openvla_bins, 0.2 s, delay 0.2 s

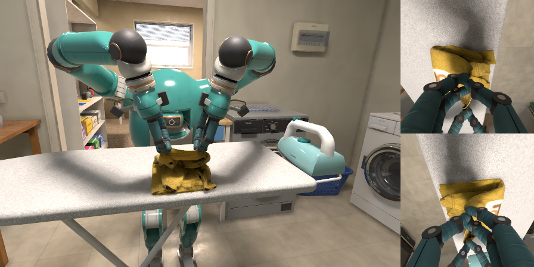R -91 33 551, 23 87 43, -18 -39 90, 0, tips 0 -3 144, 12 6 147, -12 -4 144. L 3 32 569, -32 89 33, 13 39 -91, 0, tips 0 3 145, 12 -5 146, -12 0 145. Camera 1165, 2 -96 -28

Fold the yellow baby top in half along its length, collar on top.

129 134 127 130 128 127 0 128 128 128 128 128 128 128 128 128 128 134 126 129 129 127 0 128 128 128 128 128 128 128 128 128
